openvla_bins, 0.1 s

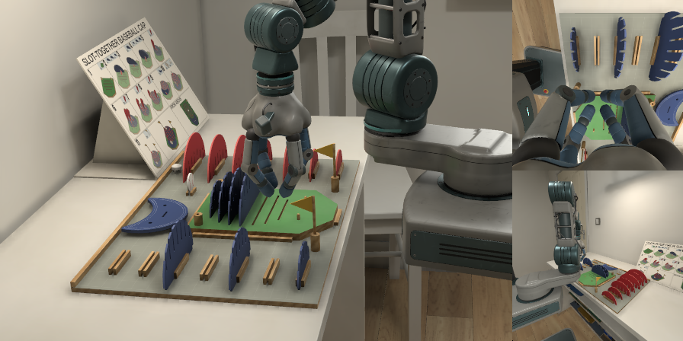R 37 22 1411, 4 93 37, -54 -29 79, 19, tips 0 -19 158, 20 0 158, 0 19 158, -19 0 158. Base. Camera 1426, -5 -93 -36

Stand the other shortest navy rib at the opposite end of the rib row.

134 137 115 128 128 128 31 128 128 128 128 128 128 128 128 128 128 128 128 128 128 128
